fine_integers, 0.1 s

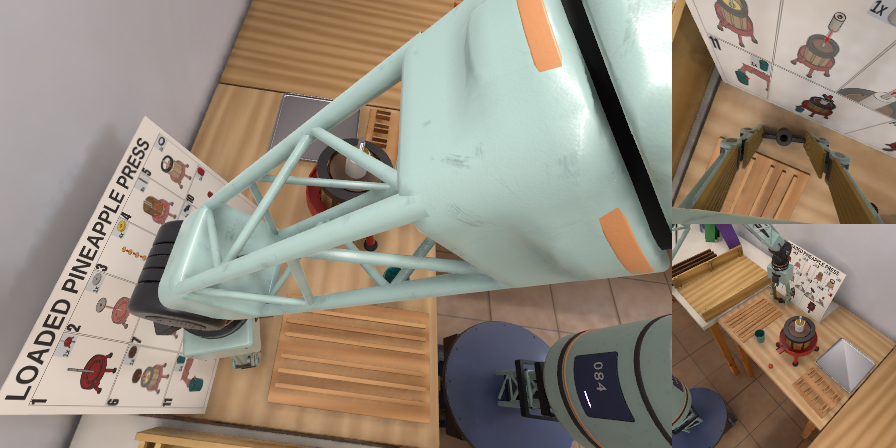R 869 -4 32, 0 0 -100, 28 -96 0, 79. Base. Camera 746 74 680, -2 -45 -89, -99 -12 8
86875,-420,3180,31090,4401,-44,7863,0,0,0

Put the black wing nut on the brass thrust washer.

86205,-1575,6080,30917,5483,-43,6745,-9,1,2
